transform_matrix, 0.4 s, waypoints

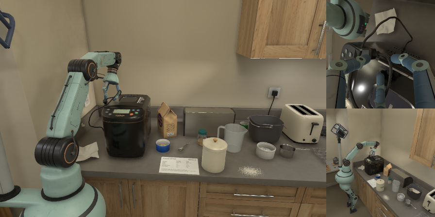R 475 -51 315, -46 7 -89, 86 -21 -46, 46, tips 0 -31 146, 27 16 147, -26 15 146. Base. Camera -655 -469 699, 93 7 -37, 7 -100 -1
matrix: 0.224 0.860 -0.458 0.475 0.974 -0.214 0.074 -0.051 -0.034 -0.462 -0.886 0.315; gripper: 0.046; thumb: 0.000 -0.031 0.146; index: 0.027 0.016 0.147; middle: -0.026 0.015 0.146
base: 0.000 0.000 0.000

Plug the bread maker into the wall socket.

matrix: 0.200 0.863 -0.463 0.473 0.979 -0.194 0.063 -0.051 -0.036 -0.466 -0.884 0.315; index: 0.026 0.015 0.146; middle: -0.027 0.015 0.146
